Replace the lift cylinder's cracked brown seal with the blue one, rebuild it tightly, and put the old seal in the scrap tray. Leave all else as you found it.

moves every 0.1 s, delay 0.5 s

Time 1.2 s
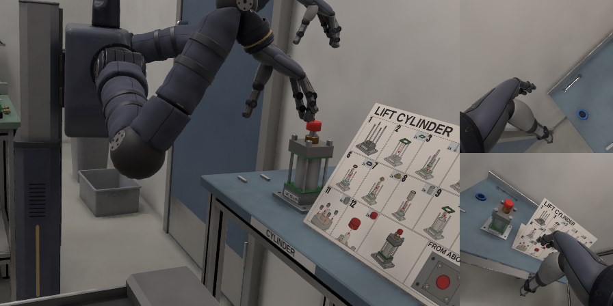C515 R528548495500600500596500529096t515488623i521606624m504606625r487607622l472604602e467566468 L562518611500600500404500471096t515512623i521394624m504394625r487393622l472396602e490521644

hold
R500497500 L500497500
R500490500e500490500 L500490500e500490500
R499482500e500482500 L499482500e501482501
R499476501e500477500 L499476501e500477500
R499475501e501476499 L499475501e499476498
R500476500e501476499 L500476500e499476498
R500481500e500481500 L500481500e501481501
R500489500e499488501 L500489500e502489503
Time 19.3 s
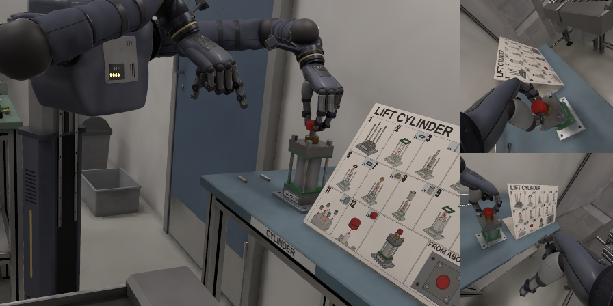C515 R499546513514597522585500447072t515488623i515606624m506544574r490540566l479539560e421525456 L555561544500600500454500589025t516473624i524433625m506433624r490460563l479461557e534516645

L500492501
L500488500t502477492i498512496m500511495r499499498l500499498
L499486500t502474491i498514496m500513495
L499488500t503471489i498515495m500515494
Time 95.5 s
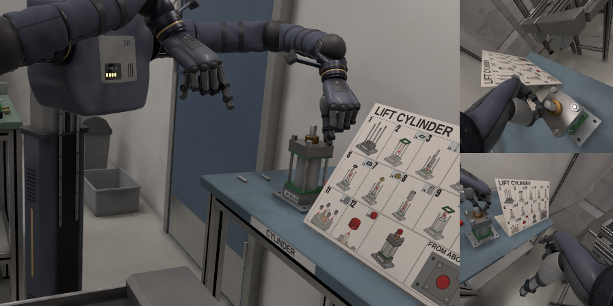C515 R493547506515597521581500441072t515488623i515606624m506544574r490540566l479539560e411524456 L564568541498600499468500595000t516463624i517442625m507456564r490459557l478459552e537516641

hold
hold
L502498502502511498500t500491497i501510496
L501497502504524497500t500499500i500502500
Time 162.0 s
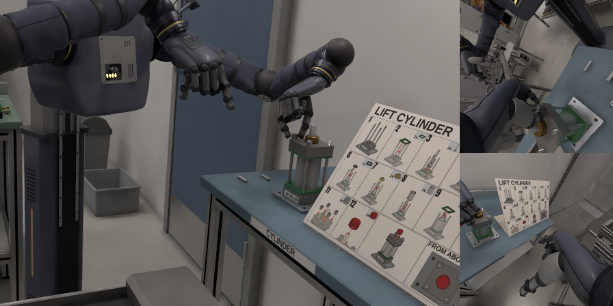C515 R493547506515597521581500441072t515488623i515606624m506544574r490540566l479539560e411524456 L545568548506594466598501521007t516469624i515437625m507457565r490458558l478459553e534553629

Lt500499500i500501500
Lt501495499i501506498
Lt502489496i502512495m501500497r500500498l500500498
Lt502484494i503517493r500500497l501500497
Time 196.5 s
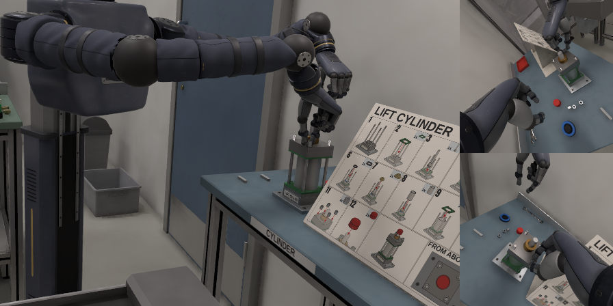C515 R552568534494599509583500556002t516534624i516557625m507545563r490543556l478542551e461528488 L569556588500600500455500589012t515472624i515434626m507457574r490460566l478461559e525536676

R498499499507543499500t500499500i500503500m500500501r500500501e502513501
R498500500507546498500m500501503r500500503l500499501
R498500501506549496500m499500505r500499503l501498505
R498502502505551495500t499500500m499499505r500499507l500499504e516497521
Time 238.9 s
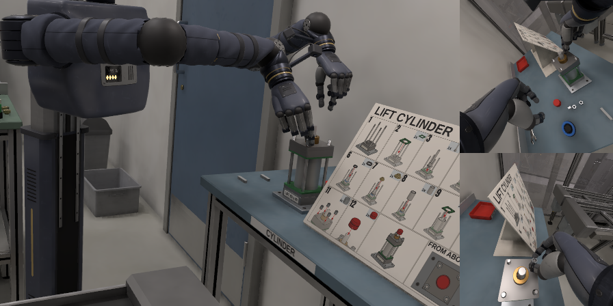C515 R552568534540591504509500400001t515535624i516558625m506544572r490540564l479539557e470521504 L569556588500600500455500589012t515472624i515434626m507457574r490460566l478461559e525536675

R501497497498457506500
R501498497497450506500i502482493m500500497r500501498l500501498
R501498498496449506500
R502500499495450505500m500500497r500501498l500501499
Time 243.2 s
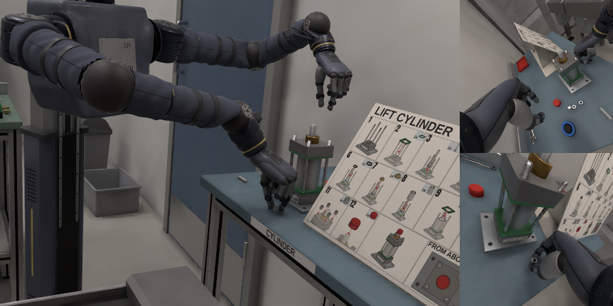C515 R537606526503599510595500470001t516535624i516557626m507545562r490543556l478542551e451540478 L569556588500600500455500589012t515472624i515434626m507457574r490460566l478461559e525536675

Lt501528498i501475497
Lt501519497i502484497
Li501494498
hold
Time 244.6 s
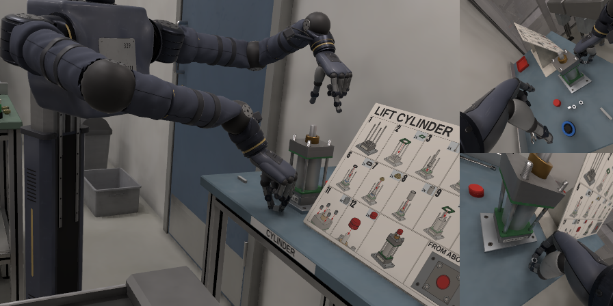C515 R537606526503599510595500470001t516535624i516557626m507545562r490543556l478542551e451540478 L569556588500600500455500589070t515512623i515398625m507457574r490460566l478461559e525536675

Rt500494500i499507500m500499505r500498503l500498504 Lt500494492i501510483
R499500500t500497500m500499504r500497504l500499503 Lt500489484i501509490
Ri500503500m500499508r500498506l501498506 Lt501490484i502510496
Rm500500505l501499503 Lt501490489i501510499
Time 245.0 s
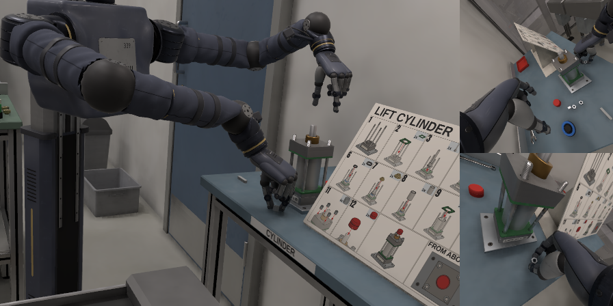C515 R537606526503599510595500470004t515533625i516559626m507545562r490543556l478542551e451540478 L569556588500600500455500589048t515497625i515410626m507457574r490460566l478461559e525536675

Rm500500504l500500502 Lt501490496i500505500
Rm500500502r500500502l500500502 Lt501490499i500503500
Rm499500502r500500502 Lt500499499i500502499
Rm499500502r500500502 Li500501500
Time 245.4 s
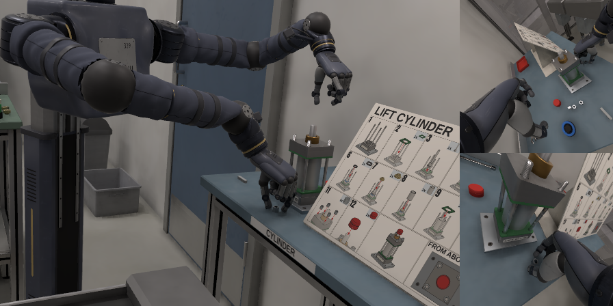C515 R537606526503599510595500470012t515528625i515566626m507544566r490541559l478540554e451540478 L569556588500600500455500589032t516487614i516424608m507457574r490460566l478461559e525536675

Rm500500502r500500502l500500502 Lt500499500
Rm500500502r500500502
Rl501500501 Lt501496500
Lt500498499i500503499m500500499
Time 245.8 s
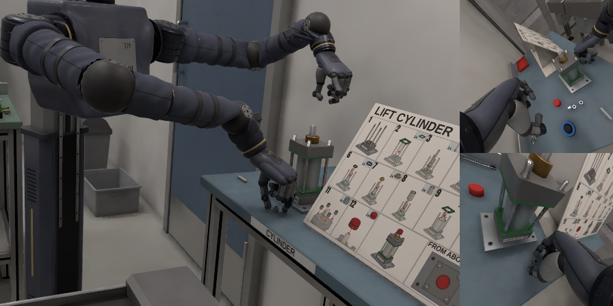C515 R537606526503599510595500470012t515528625i515566626m507544571r490540563l478540557e451540478 L569556588500600500455500589016t517476607i517432608m507457574r490460566l478461559e525536675

R500498500 Lt500495498i501507498m500500497r500500497l501500498
R498487499501501499500 Lt500499500i500501500m499500500r499500500l501500500
R494475497503503498500 L499502499500500499500i499498501r500500501l500500501
R483467493508506495500e477488480 L496511497503499494500i499496501m500500502
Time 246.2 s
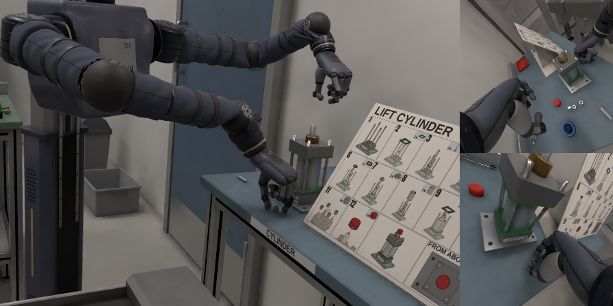C515 R537606526503599510595500470012t515528625i515566626m506543573r490540565l478539559e451540478 L569556588500600500455500589016t517476607i517432608m507457574r490460566l478461559e525536675

R473463488513509492500e464491473 L492521494506498487500
R468461486515511490500e455495471 L488532490508497481500
R467461486516511490500e451498473 L485540487509496477500
R467462487516511491500e452497478 L485544487510496475500
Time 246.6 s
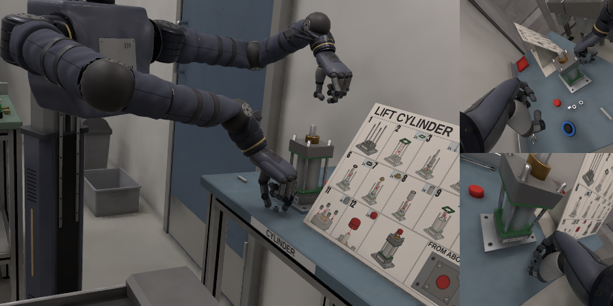C515 R536602526504599511595499468012t515528625i515566626m506543574r490540566l479539559e449538476 L569556588500600500455500589011t517472606i518436607m506457573r490460565l479461559e525536675

R468463487516511491500 L486544487510497474500
R469463487516511491500 L487543487510497474500
R469464487515510491500 L487542488510496475500
R473468489513509492500 L490536490508497479500
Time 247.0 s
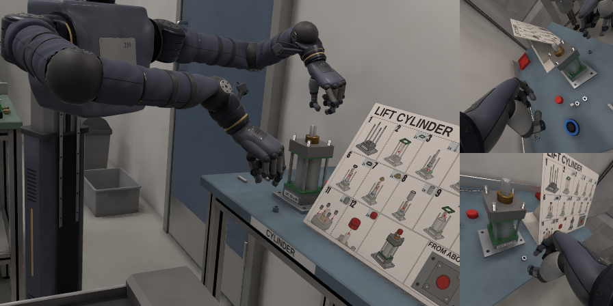C515 R527588522516595526590496457012t515528625i515566626m506543574r490540566l479539559e437535466 L567565586517598509452501588013t517473606i517433608m506457574r490460566l478461560e524537676

R480476492511507494500 L493529492505498485500
R488485496507504496500 L497519496503498492500
R494492498503502498500 L499510500
R497497499501501499500 L500504501
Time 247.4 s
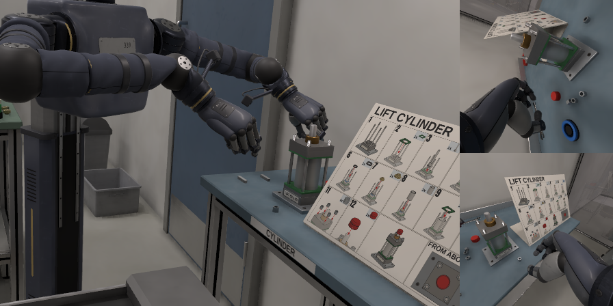C515 R514571516535583543581497441012t515528625i515566626m506543574r490540566l479539559e416535457 L563584580550583525449505586013t517473606i517433608m506457574r490460566l478461560e526547670

R499499500
hold
hold
hold
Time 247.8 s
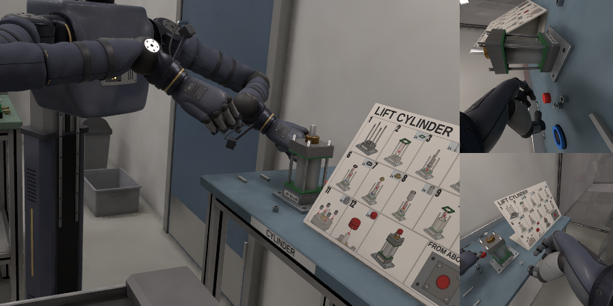C515 R505559512548571551574500432012t515528625i515566626m506543574r490540566l479539559e401534454 L560596577566567535447509584013t517473606i517433608m506457574r490460566l478461560e526559661

L500504500500501500500
L500508500500502500500
L499510500500503500500
L499509500
L500509500500502500500
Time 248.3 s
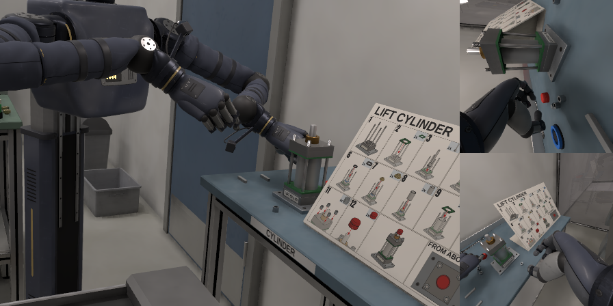C515 R505559512548571552573500432012t515528625i515566626m506543574r490540566l479539559e400534454 L560597577566567535447509584013t517473606i517433608m506457574r490460566l478461560e526559661

L500508500
L500507500
L499507500
L500505500
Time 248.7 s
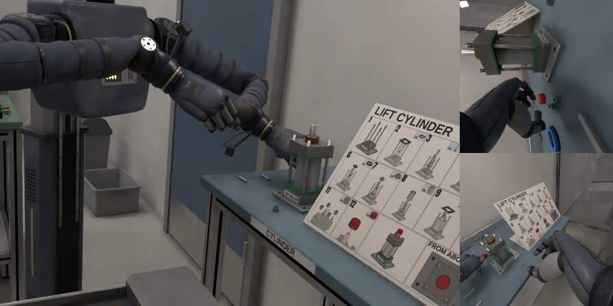C515 R505559512548571552573500432012t515528625i515566626m506543574r490540566l479539559e400534454 L560600577567567533449509586013t517473606i517433608m506457574r490460566l478461560e526560662

L500503500
L500502500
hold
hold
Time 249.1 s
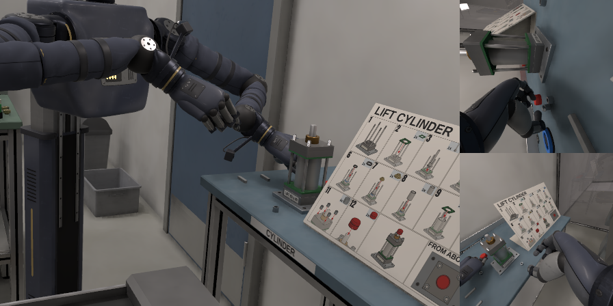C515 R505559512548571552573500432012t515528625i515566626m506543574r490540566l479539559e400534454 L560604577567567532450509586013t517473606i517433608m506457574r490460566l478461560e525561662

hold
Lt500495500i500505500
hold
Li500505500
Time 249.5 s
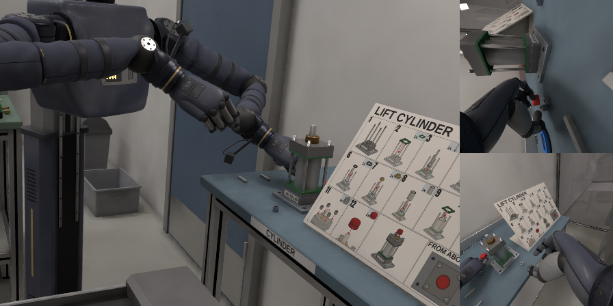C515 R505559512548571552573500432012t515528625i515566626m506543574r490540566l479539559e400534454 L560605577567567532450509586013t517473606i517433608m506457574r490460566l478461560e524562662

Li501505500
Lt500499500i500505500
Lt500499500i500505500
Lt500497500i500505500
Lt501496500i501505500
Li501505500
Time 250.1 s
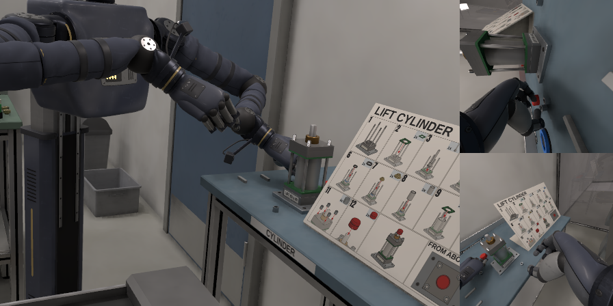C515 R505559512548571552573500432012t515528625i515566626m506543574r490540566l479539559e400534454 L560605577567567532450509586007t517469606i518437608m506457574r490460566l478461560e524562662

Lt500497500i500504500
Lt500497500
Lt500497500
Lt500496500i500501499
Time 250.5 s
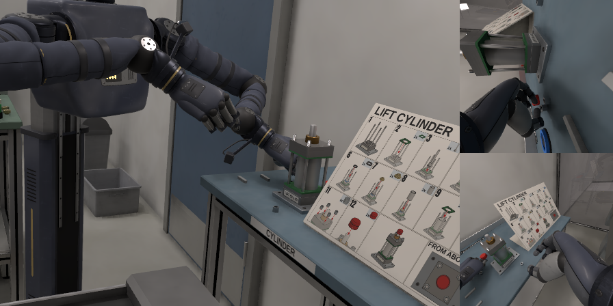C515 R505559512548571552573500432012t515528625i515566626m506543574r490540566l479539559e400534454 L560605577567567532450509586002t517467606i518443608m506457574r490460566l478461560e524562662

Lt500496500
Lt500500499
Lt500499498i501504498m500500498r500500498l501500498
Lm500500497r500500497l501500497
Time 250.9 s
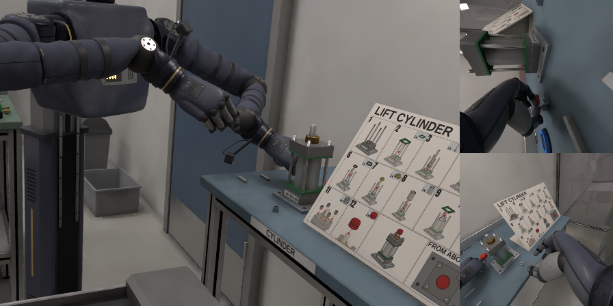C515 R505559512548571552573500432012t515528625i515566626m506543574r490540566l479539559e400534454 L560605577567567532450509586000t518462607i519448608m506457574r490460566l478461560e524562662

Lt500499499i500502499m500500498r500500498l500500498
Lt500504501i499494500m499500500l500500501
Lt500510500i498486500m500500502r500500502
Lt500511501i498485500l500500502
Lt500509501m500500502
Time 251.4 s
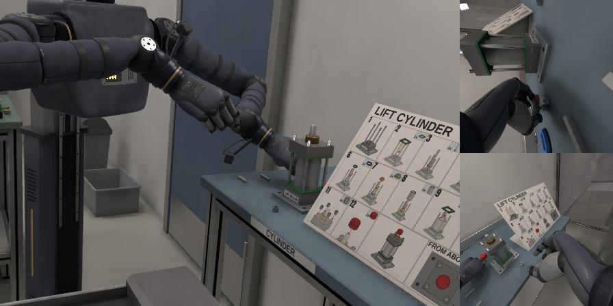C515 R505559512548571552573500432012t515528625i515566626m506543574r490540566l479539559e400534454 L560605577567567532450509586000t518461606i519449608m507457573r490460565l479461559e524562662

Lt500504500
hold
hold
L502500501
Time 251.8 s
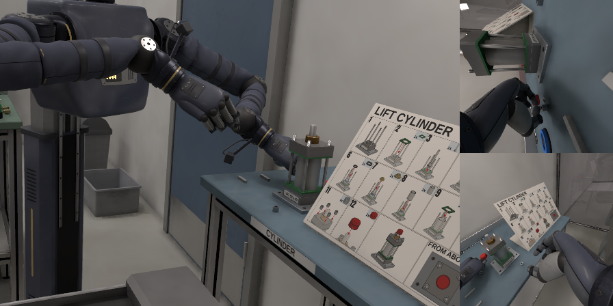C515 R505559512548571552573500432012t515528625i515566626m506543574r490540566l479539559e400534454 L560605577567567532450509586000t517465606i519443607m506457573r490460564l479461559e524562662

L505499503
L508499505500500499500
L508499505
L508500505
L508501504
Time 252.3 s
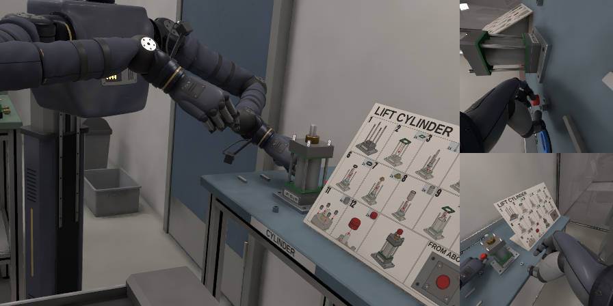C515 R505559512548571552573500432012t515528625i515566626m506543574r490540566l479539559e400534454 L560605577567567532450509586013t518473606i517433608m506457574r490460566l478461560e524561662

L506503503501500499500
L504505502
L502506501
L500506500
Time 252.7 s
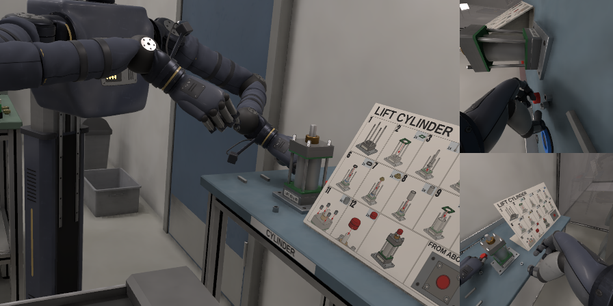C515 R505559512548571552573500432012t515528625i515566626m506543574r490540566l479539559e400534454 L562605579568566532450509586013t518473606i517433608m506457574r490460566l478461560e524560664

L499505500
L500505500
L500505500
L500504500
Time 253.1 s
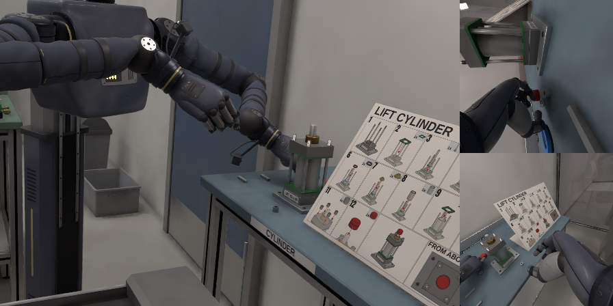C515 R505559512548571552573500432012t515528625i515566626m506543574r490540566l479539559e400534454 L565606581568565533450508586013t518473606i517433608m506457574r490460566l478461560e524560665

hold
hold
hold
Lt501495500i501505500
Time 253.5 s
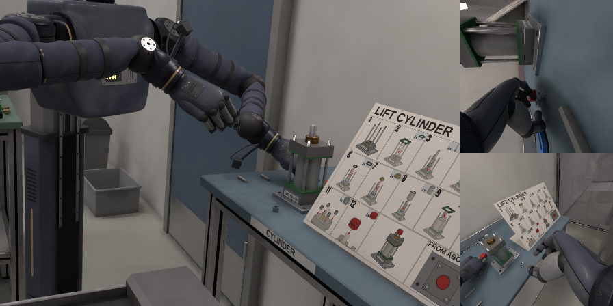C515 R505559512548571552573500432012t515528625i515566626m506543574r490540566l479539559e400534454 L565609581568565533450508586013t518473606i517433608m506457574r490460566l478461560e523561665

L500501500
Li501505500
Li500505500
Li500505500
Lt501498500i500505500
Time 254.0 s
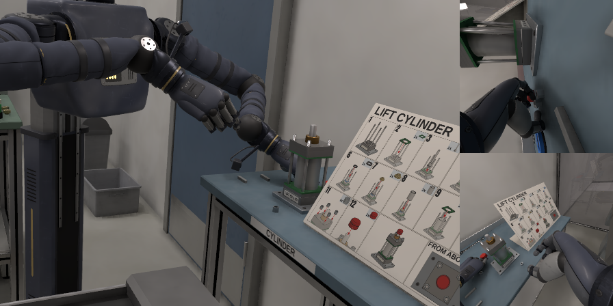C515 R505559512548571552573500432012t515528625i515566626m506543574r490540566l479539559e400534454 L565609581568565533450508586012t517472606i517434608m506457574r490460566l478461560e523561665

Lt501497500i500501500
Lt501499500i500502499m500500499
Lt501498499i501503498m500500497r500500497l501500497
hold
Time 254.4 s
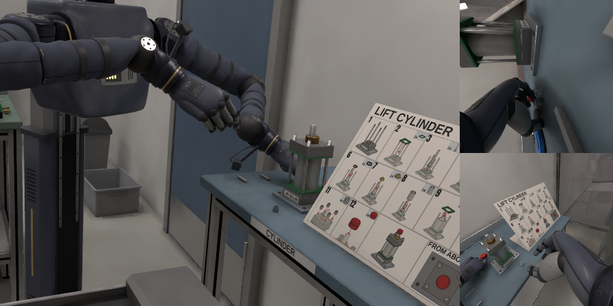C515 R505559512548571552573500432012t515528625i515566626m506543574r490540566l479539559e400534454 L565609581568565533450508586005t517469606i518440608m506457574r490460566l478461560e523561665

Lt501497499i501505498m500500497r500500497
Lm500500497r500500497l500500497
Lm500500497
Lm500500497r500500497
Lm500500497r500499497l500499498
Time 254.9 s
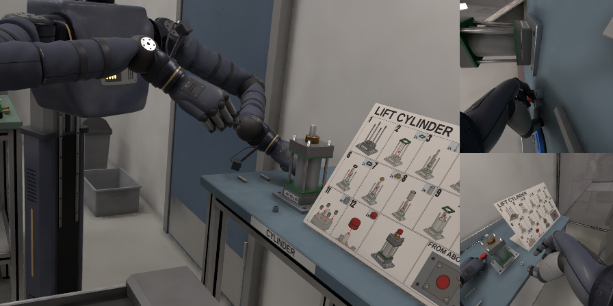C515 R505559512548571552573500432012t515528625i515566626m506543574r490540566l479539559e400534454 L565609581568565533450508586003t517468606i518441608m506457573r490460565l479461559e523561665

L501499500
L500496500m500499498r499499498e502496500
L501491500497500504500m500499498r499499499l500499499e503490504
L501485500493501512500t500499499i500503499m500499500r499499500l500499500
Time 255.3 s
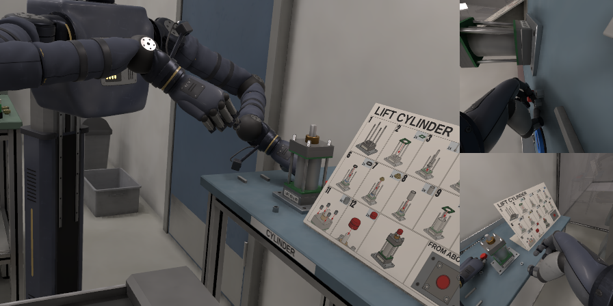C515 R505559512548571551573500432012t515528625i515566626m506543574r490540566l479539559e400534454 L565609581568565533450509586003t517467606i518442608m506457568r491460560l479461555e523561665

L501484501490502520500m500500501r500500501l500500501
L501486501486503527500m500500502r500500502
L501488502484503531500
L502490502483502532500i501503498l501500501
L503493503481501531500t500497499i501504498l501500500
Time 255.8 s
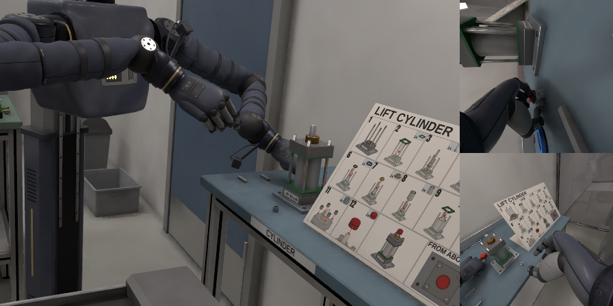C515 R505559512548571552573500432012t515528625i515566626m506543574r490540566l479539559e400534454 L565608580567567532450509586003t518467606i519442608m506456565r490459558l478460553e524559665

L504497504481499531500i501505498r500500499
L506500506481497531500m500500499l500500499e494499509
L506503507480496530500t500496498m500500498r500499498e492510507
L505505507482496527500t500497499l500499499e493515503
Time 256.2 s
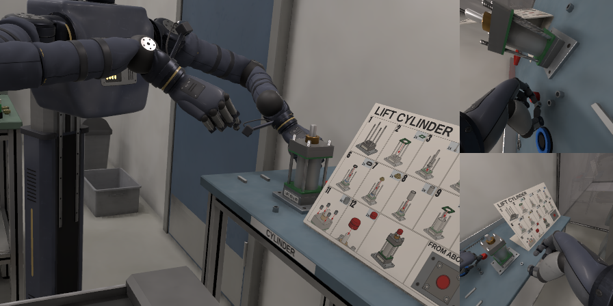C515 R505559512548571552573500432012t515528625i515566626m506543574r490540566l479539559e400534454 L564602580533594510450508586003t518467606i518442608m506456567r490458560l478460554e522548676

L504505506485496523500t500498499i501503498m500500499r500499500l501500500
L502503503489498517500m500500501r500501501
L500502501494499510500i500503498m500500502r500501502l501501501
L500501500497499505500
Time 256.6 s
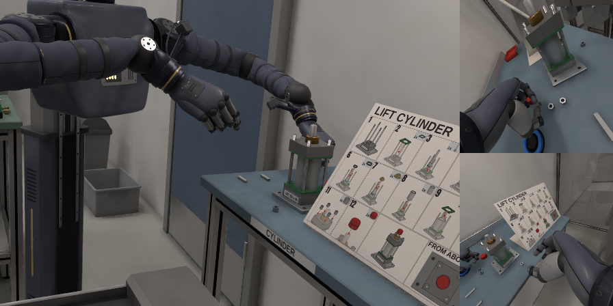C515 R505559512548571552573500432012t515528625i515566626m506543574r490540566l479539559e400534454 L564601581494599485446509583002t517467606i519443608m506456567r490459559l479459554e520545680

hold
hold
hold
hold
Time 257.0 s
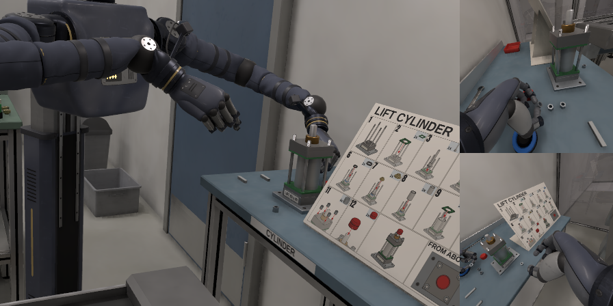C515 R505559512548571551573500432012t515528625i515566626m506543574r490540566l479539559e400534454 L565603583464585462438509578002t517466606i519443608m506456565r490458559l479459553e518551680

hold
L499507500
L498514500
L499515500
L500511500
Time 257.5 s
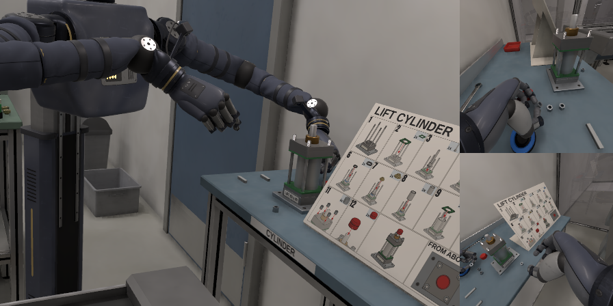C515 R505559512548571552573500432012t515528625i515566626m506543574r490540566l479539559e400534454 L565603583461583459437509577002t517466606i518443608m506456567r490459560l479460554e518552680

L500508500
L500506500
L500504501500500501500
L501503501499500501500
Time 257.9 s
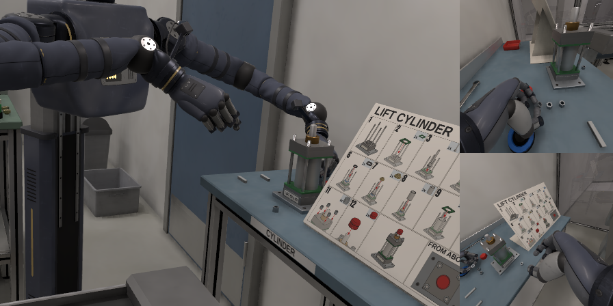C515 R505559512548571552573500432012t515528625i515566626m506543574r490540566l479539559e400534454 L564607583461583459437509577002t517466606i518443608m506456567r490459560l479460554e517553680

hold
L501502501
hold
Lm500500501
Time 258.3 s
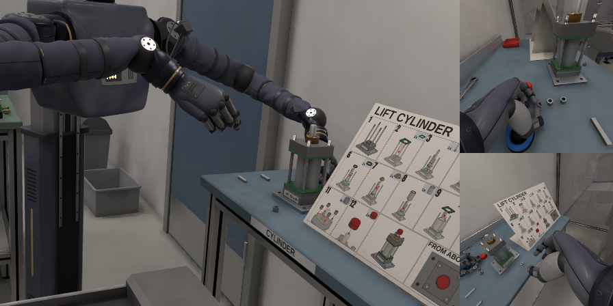C515 R505559512548571552573500432012t515528625i515566626m506543574r490540566l479539559e400534454 L564610583461582459437509577002t518466606i518443608m506456567r490459560l479460554e517556679

Lt498497499i501504498
Lm500500499r500500499
Lt498497498i501505497l500499499
Lm500500498r500499498
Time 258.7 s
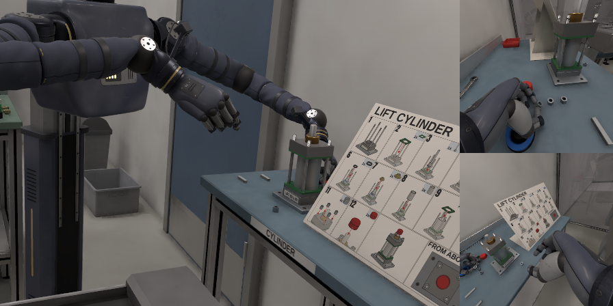C515 R505559512548571552573500432012t515528625i515566626m506543574r490540566l479539559e400534454 L565610583460582458437509577002t519466606i518443608m506456567r490459560l479460554e517556678

Ll500499499
Lm500500499l500500499
Li501504498
L501502501
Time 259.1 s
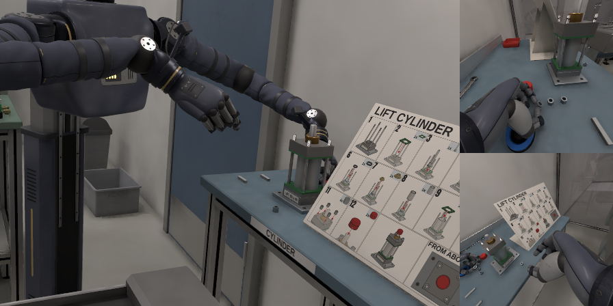C515 R505559512548571552573500432012t515528625i515566626m506543574r490540566l479539559e400534454 L565610583460582458437509577002t518466607i519443608m506456567r490459560l479460554e517556678

Lt499498499m500500501r500500501l500500501
L501502502i500503498m500500502r500501502
Lt498499499m500500503l501501502
L502502502t498499499i500503499r500501502l501501502
Lm500500502r500500502
